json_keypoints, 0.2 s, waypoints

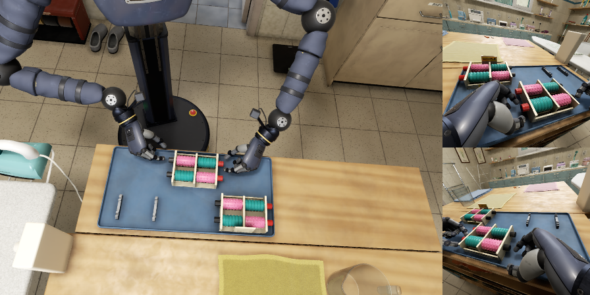R 426 -60 38, 25 66 -71, 94 -35 0, 16, tips 15 25 124, 16 69 126, 6 43 74, -10 40 66, -21 39 59. L 522 137 34, -24 -67 -71, -94 34 0, 15, tips 15 -26 124, 16 -69 126, 6 -43 74, -10 -40 66, -21 -39 59. Camera 856 -84 937, -39 22 -89, 31 95 10
{"right": {"points": [396.6, -139.2, 122.8, 409.2, -53.4, 38.0, 443.2, -66.0, 38.0], "thumb": [15.3, 24.8, 124.4], "index": [15.6, 68.9, 126.0], "middle": [6.1, 43.3, 74.0], "ring": [-9.8, 39.8, 65.6], "little": [-21.2, 38.9, 59.4]}, "left": {"points": [551.5, 217.1, 118.7, 505.9, 143.2, 34.0, 539.0, 131.1, 34.1], "thumb": [15.1, -25.7, 124.1], "index": [15.6, -68.7, 125.8], "middle": [6.4, -43.3, 74.5], "ring": [-9.7, -40.2, 66.0], "little": [-21.5, -38.9, 59.5]}}

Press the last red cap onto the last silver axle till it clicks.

{"right": {"points": [396.2, -139.0, 122.9, 408.8, -53.3, 38.0, 442.7, -65.9, 38.0], "thumb": [15.1, 24.4, 124.4], "index": [15.2, 68.4, 126.0], "middle": [5.7, 43.7, 73.7], "ring": [-9.9, 39.9, 65.8], "little": [-21.0, 39.0, 59.0]}, "left": {"points": [548.5, 207.7, 118.6, 502.9, 133.8, 33.9, 536.2, 121.7, 34.0], "thumb": [15.3, -25.6, 124.1], "index": [14.9, -68.3, 125.4], "ring": [-9.8, -40.1, 66.0], "little": [-21.2, -38.8, 59.6]}}
